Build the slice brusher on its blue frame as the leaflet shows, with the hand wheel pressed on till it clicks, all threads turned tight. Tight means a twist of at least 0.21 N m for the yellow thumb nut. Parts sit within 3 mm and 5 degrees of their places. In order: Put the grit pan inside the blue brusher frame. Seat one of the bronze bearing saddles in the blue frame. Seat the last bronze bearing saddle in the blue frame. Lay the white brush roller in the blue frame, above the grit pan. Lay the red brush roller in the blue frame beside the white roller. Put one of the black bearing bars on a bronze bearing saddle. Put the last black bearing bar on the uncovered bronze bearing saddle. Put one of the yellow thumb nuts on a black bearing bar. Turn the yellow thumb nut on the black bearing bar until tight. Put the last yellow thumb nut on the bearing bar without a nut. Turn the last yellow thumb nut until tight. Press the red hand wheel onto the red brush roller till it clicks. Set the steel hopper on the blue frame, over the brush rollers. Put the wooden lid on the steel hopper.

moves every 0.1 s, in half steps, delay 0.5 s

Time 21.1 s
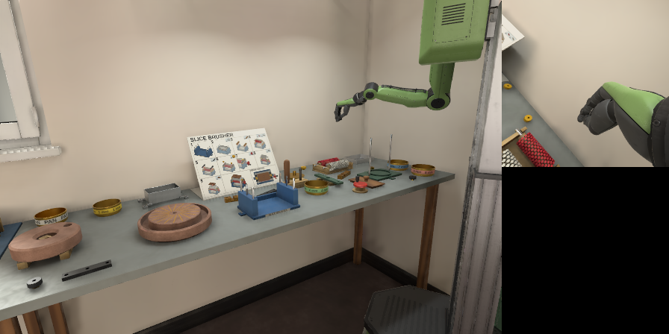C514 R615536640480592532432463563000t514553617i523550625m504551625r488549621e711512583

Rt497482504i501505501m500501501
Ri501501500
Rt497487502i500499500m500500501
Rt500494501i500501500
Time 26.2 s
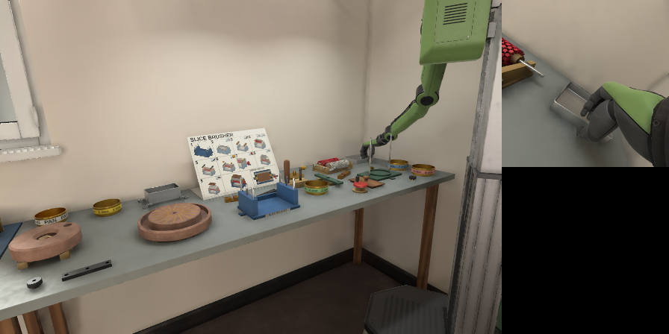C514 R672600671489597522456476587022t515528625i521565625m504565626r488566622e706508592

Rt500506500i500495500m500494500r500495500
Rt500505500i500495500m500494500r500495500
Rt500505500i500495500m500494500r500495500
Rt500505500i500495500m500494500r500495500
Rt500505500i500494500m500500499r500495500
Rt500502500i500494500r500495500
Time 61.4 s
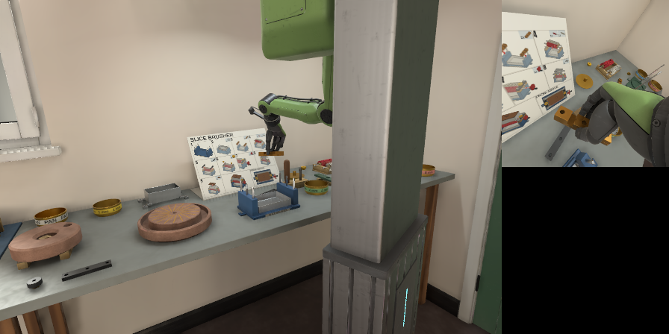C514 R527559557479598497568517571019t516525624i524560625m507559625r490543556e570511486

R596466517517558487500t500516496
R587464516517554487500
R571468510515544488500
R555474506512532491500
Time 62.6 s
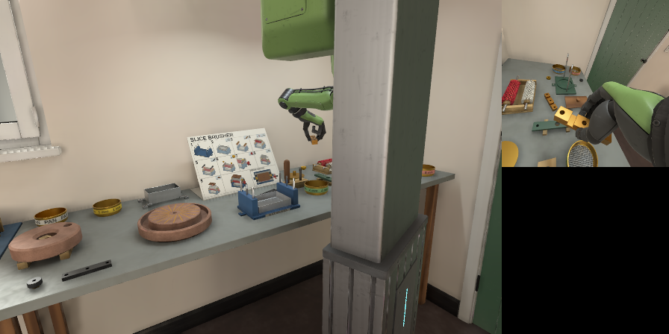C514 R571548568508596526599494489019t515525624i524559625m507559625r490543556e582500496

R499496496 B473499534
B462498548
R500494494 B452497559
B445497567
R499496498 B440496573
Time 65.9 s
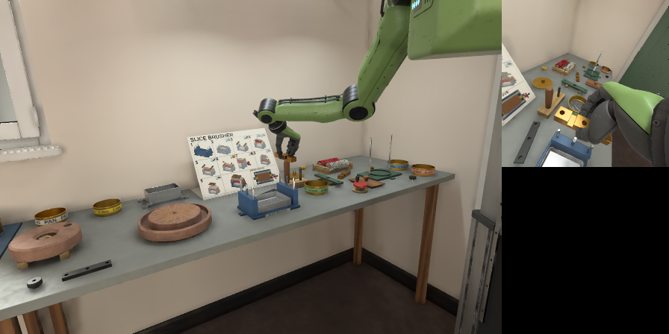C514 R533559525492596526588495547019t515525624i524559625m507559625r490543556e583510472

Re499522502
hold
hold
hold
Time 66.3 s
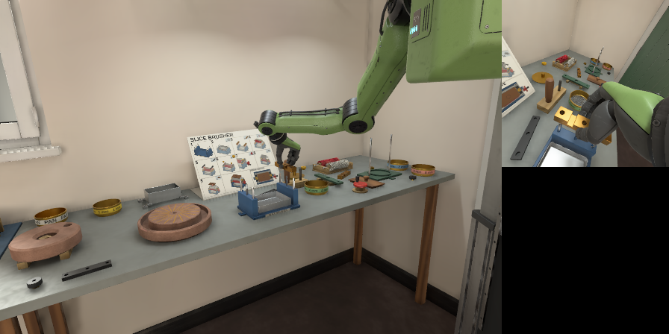C514 R533568525492596526588495547019t515525624i524559625m507559625r490543556e583520472

hold
hold
hold
hold
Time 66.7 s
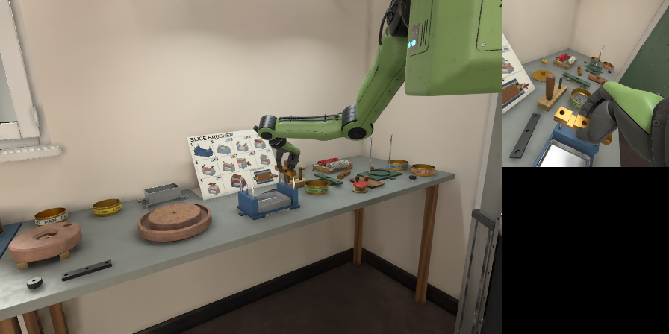C514 R533570525492596527588494547019t515525624i524559625m507559625r490543556e583522472

hold
hold
hold
R504500499
R509502502502500499500
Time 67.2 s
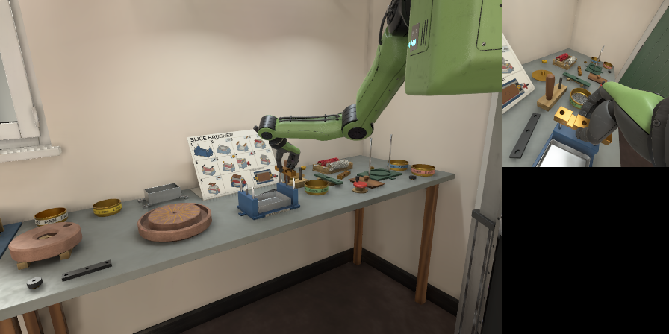C514 R533570525492596526588494547019t515525624i524559625m507559625r490543556e583522472

R509502502502498499500
R506504500
R502508499
R499510498
R498510499
R499510498498500501500
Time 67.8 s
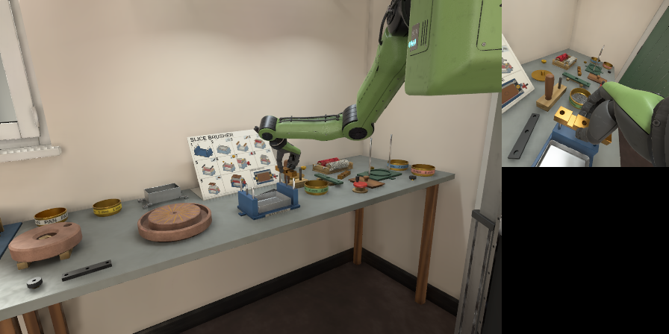C514 R534570525492596527588494547019t515525624i524559625m507559625r490543556e583522472

R499508498
R499508498
R500508500501500502500
R500510500
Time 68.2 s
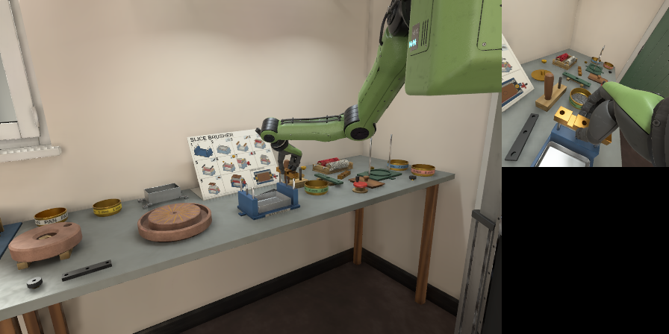C514 R535572525492596527588494548019t515525624i524559625m507559625r490543556e584523472

R499510498
R501510498498500501500
R500510500
R500508500
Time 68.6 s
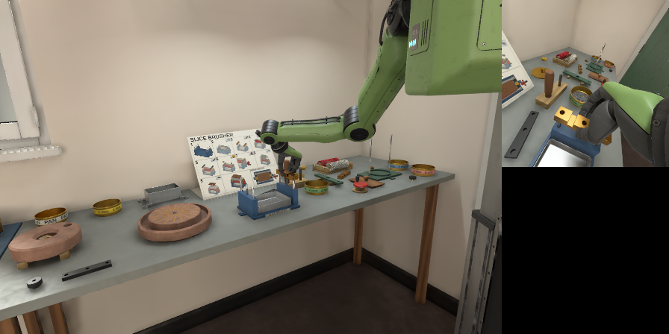C514 R535574525492596526588495548019t515525624i524559625m507559625r490543556e584523472

R500508500501500502500
R501510498
R501510498
R499510498498500501500
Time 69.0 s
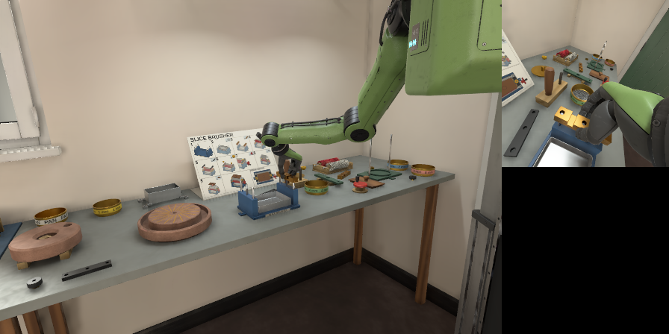C514 R535577525491596526588496548019t516525624i524559625m507559625r490543556e584524471

R500508500
R500508500
R500508500
R499510498501500502500
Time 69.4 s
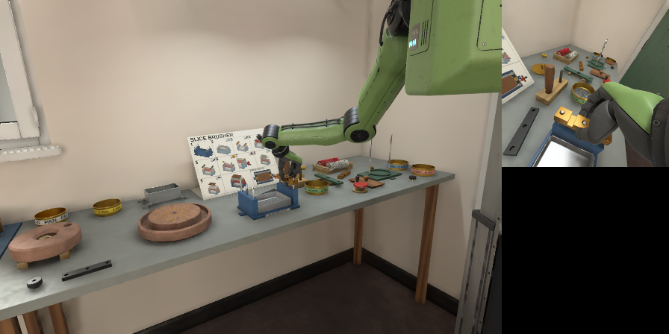C514 R535579525490596525588497548019t516525624i524559625m507559625r490543556e584524470

R499510498
R500510500498500501500
R500506500
R499502498500500500500
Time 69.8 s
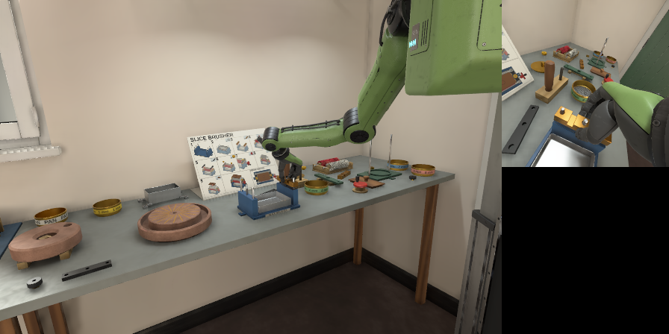C514 R535581525490596524588497548019t516525624i524559625m507559625r490543556e583525470

hold
hold
R500502500t500514497i499494498m499493497
Rt500505499i500498499m499497499
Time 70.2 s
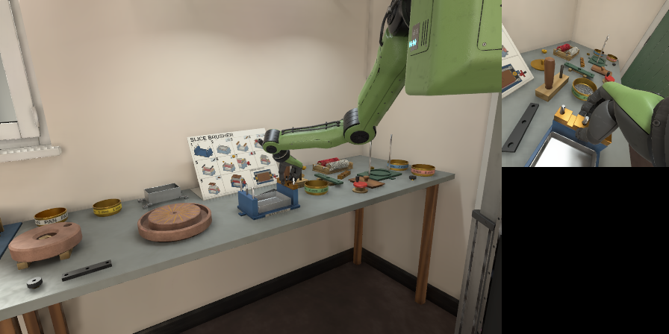C514 R535584526489596524588498547019t516525624i524559625m507559625r490543556e583525469

Rt500499500i500501500m500501500
Rt500498500i500502500m500502500
Rt500497500i500503500m501503500
Rt500496500i500504500m500504500
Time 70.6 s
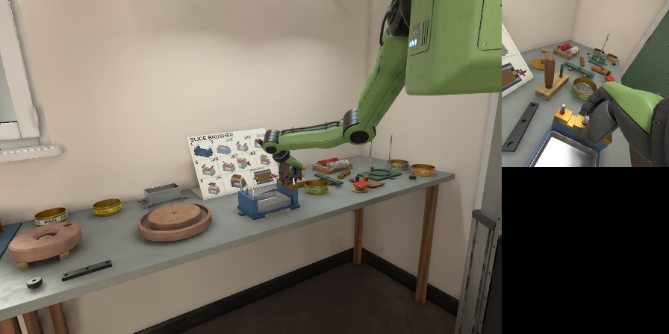C514 R535584525489596524588499547020t515524625i524560625m507559625r490543556e583525469

Rt500493500i500512500m500512500r500498504
Rt500497500r500497506
Rt500501500r500497507
Rr500499505
Rr500500504
Rm499500500
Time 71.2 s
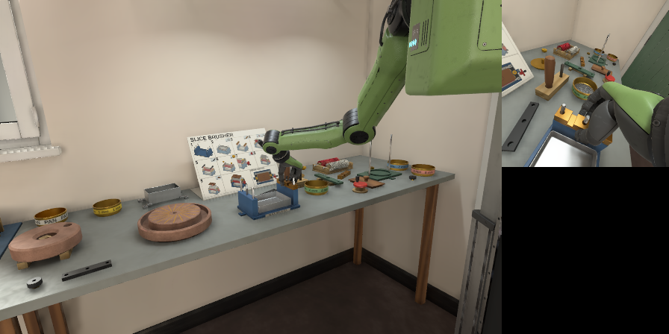C514 R535584525489597524588499548028t515520625i524564625m507564625r490543556e583525469

hold
hold
R500496500
R500482500501500498500
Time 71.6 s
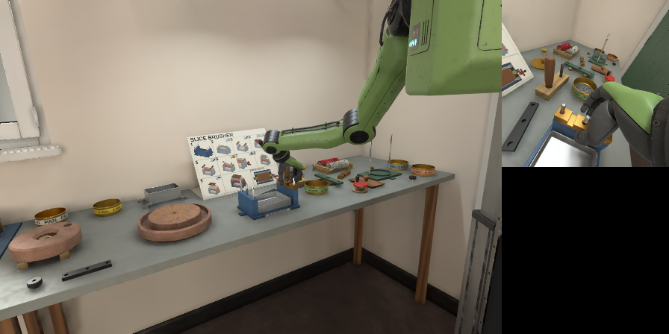C514 R535584525489597524588499548039t516519625i524573625m507573625r490540563e583525469

R498462501503500497500
R501438504508500498500
R503418510514498498500
R506400515521492502500
R506388515528482505500
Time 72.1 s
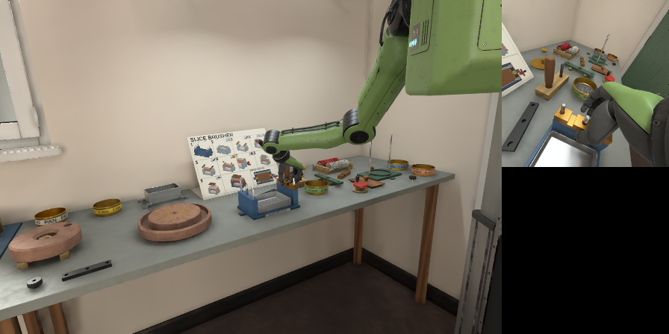C514 R535584525489596524588499547038t516520625i524573625m506573625r490540566e583525469

R499400496526468503500
R488422472516454498500
R477462452503446489500
R470496444491444482500
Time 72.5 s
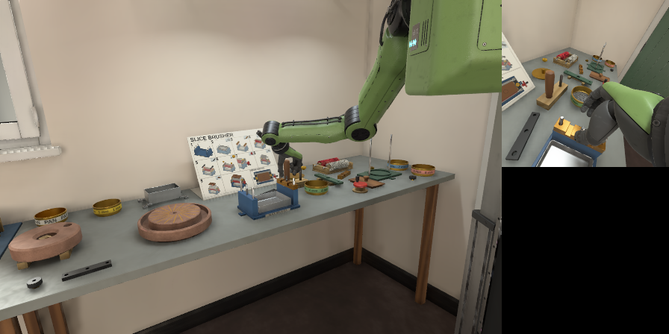C514 R535570527490595531587494548038t516520625i524573625m506573625r490540566e588521474

R469520440485444475500
R469528438484444473500
R471530438484444473500
R470532436485442475500
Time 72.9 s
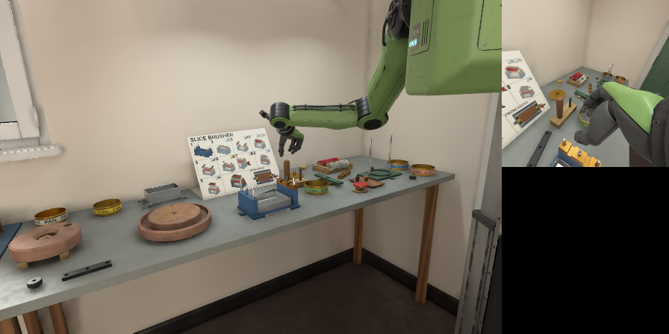C514 R534552526481589541576487564038t516520625i524573625m506573625r490540566e597515480

R472532435487442475500
R474530436489442474500
R474530436491440475500
R472528437494440477500
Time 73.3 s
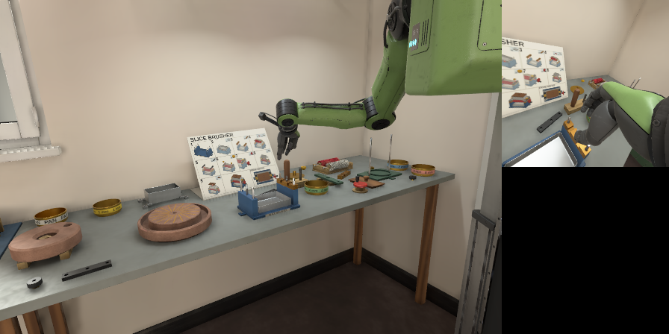C514 R528554514482595525542484589038t516520625i524573625m506573625r490540566e601517478

R472526437496440478500
R472524437499440480500
R475522438501438481500
R473518439504438482500
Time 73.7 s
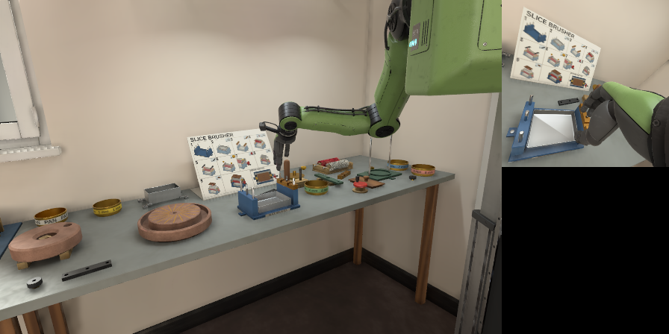C514 R522561499494599510494490599038t516520625i524573625m506573625r490540566e601524471

R473514439506438486500
R471512439509438487500
R472508441511438489500
R470506444514438492500
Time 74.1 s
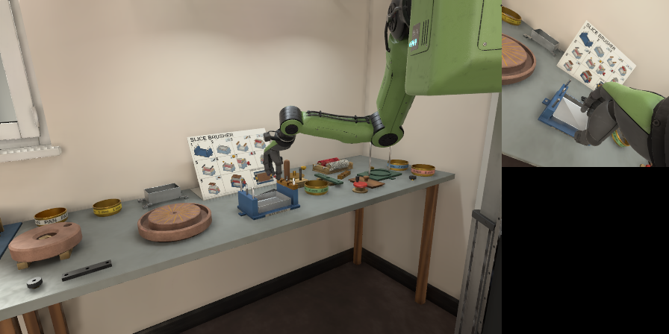C514 R518566488505600507457496590038t516520625i524573625m506573625r490540566e601528465

R471502448517442493500
R474498451517446495500
R477496461516456498500
R481496470514466498500
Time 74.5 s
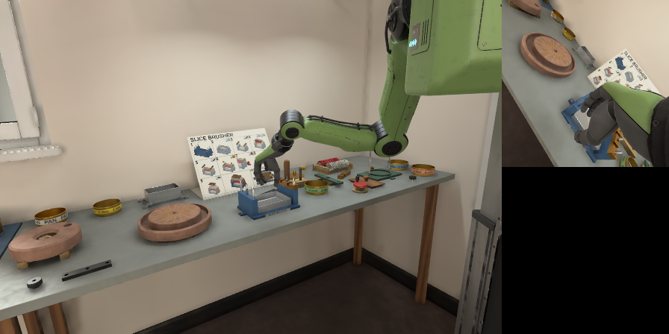C514 R513569476512598515422500562038t516520625i524573625m506573625r490540566e600534457

R489498482508480500500
R495500491
hold
hold
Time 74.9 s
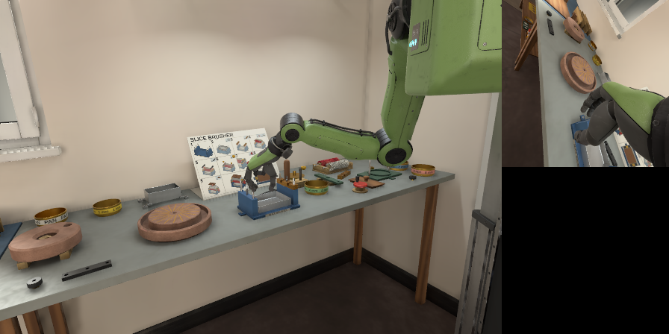C514 R507569466508595530403500525038t516520625i524573625m506573625r490540566e598538448

hold
B500500506
B500500517
B500500533
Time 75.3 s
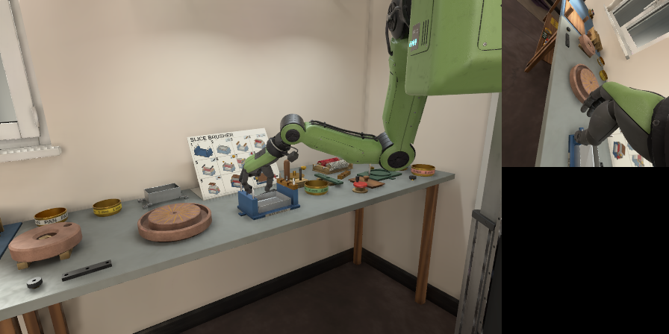C514 R504568462503593537400500509038t516520625i524573625m506573625r490540566e598540444

R498500499 B501500546
B501500558
R497500497 B501500568
R498500499500498500500 B500500575
R499498498 B500500577
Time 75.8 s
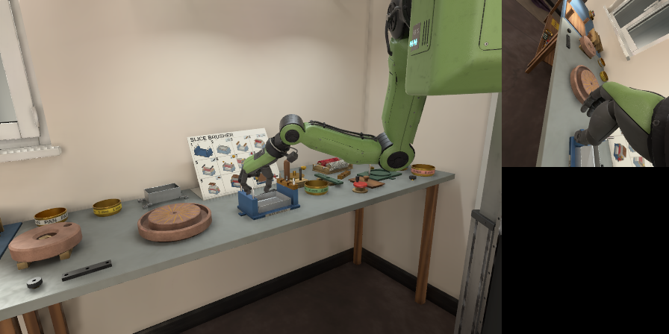C514 R502568460502593537400500506038t516520625i524573625m506573625r490540566e595540444

B501500578
R502500499500500500500 B501500576
B501500574
R500500500 B501500567
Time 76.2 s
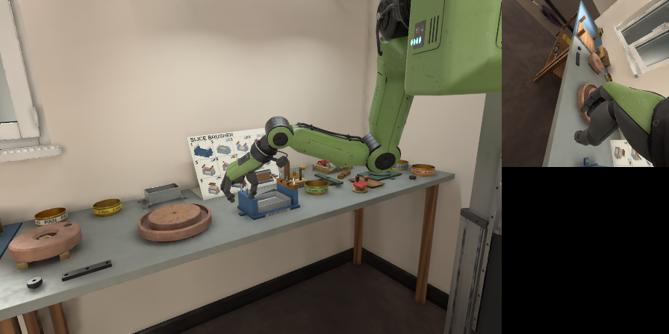C514 R487568440496593536401500489038t516520625i524573625m506573625r490540566e581540441

B501500557
B501500545
B501500533
R501500502 B501500519
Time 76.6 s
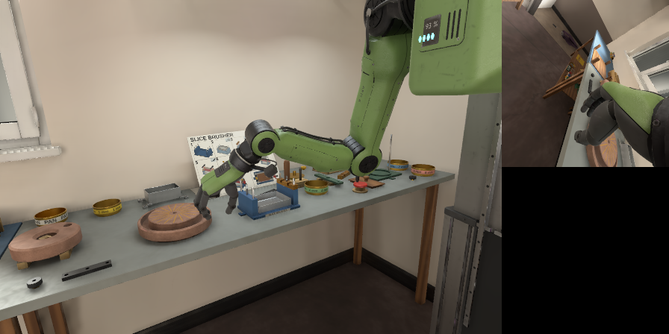C514 R476568416488593535405500469038t516520625i524573625m506573625r490540566e569540436

B499499507
R501500502 B494499500
R502500501 B485500498
B474500496
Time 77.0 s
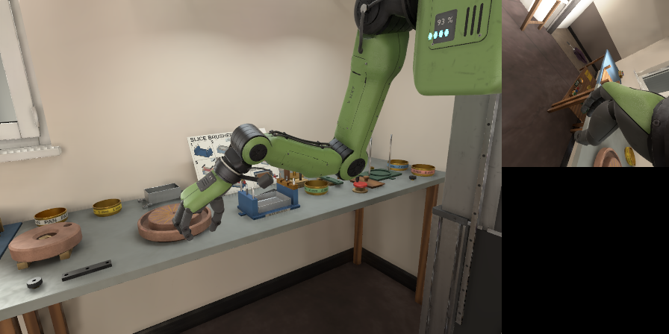C514 R470568394482593533412500453038t516520625i524573625m506573625r490540566e559540429

B465500493
B457500491
B449501491
B442501491
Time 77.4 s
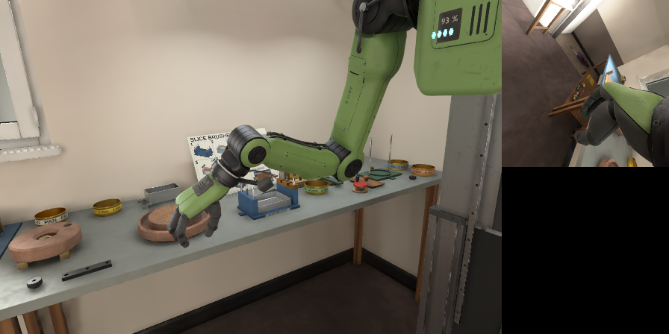C514 R469568389481593532414500450038t516520625i524573625m506573625r490540566e557540428

B437501492
B433502493
B429502494
B427502496
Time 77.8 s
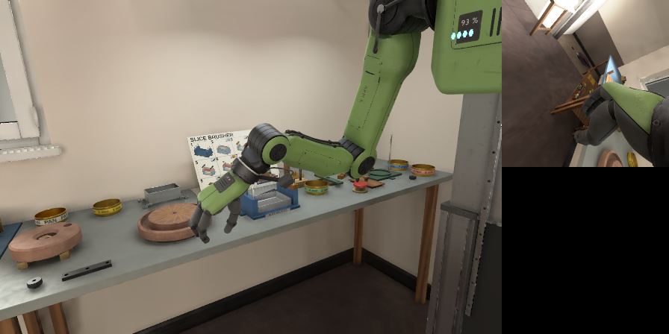C514 R484568395481593532414500449038t516520625i524573625m506573625r490540566e574540436

B427502499
B427502499
B428502500
B431502501
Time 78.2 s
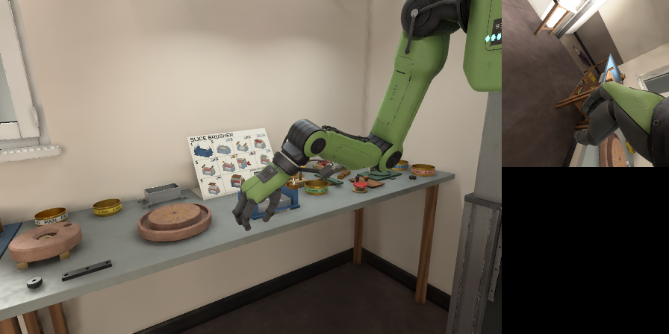C514 R504568407481593532413500450038t516520625i524573625m506573625r490540566e592540445

B435501503
B441501504
B447501503
B454501502
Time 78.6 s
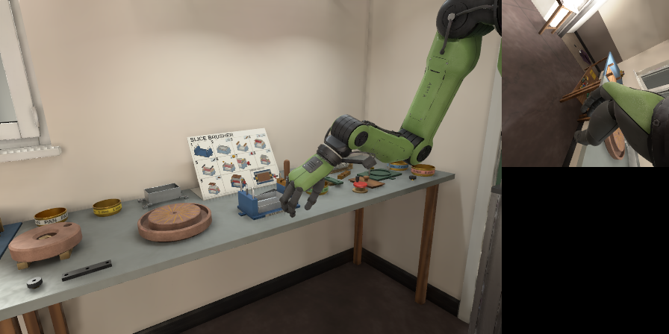C514 R532568421481593532413500451038t516520625i524573625m506573625r490540566e620540459

B461501502
B470501502
B480501502
B489501502
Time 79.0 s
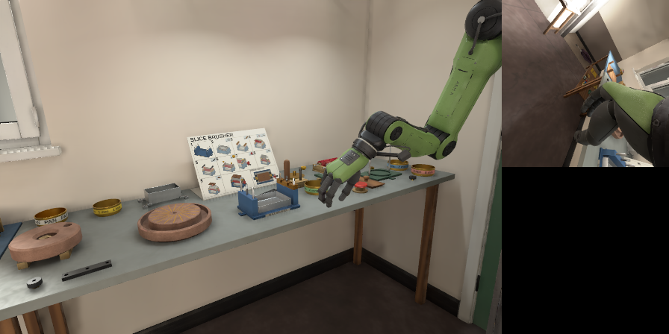C514 R557568433481593532413499451038t516520625i524573625m506573625r490540566e645540470

B497501499
B500501490
B501501477
R501500502500502500500 B500501463
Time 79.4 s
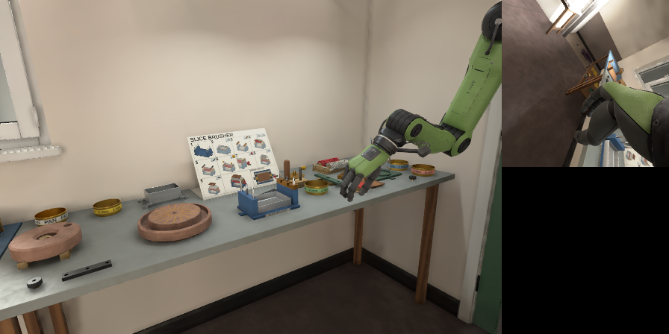C514 R572568440481593532413499451038t516520625i524573625m506573625r490540566e660540477

R503498503 B500501453
B500501445
R501500502 B500501438
B500501431
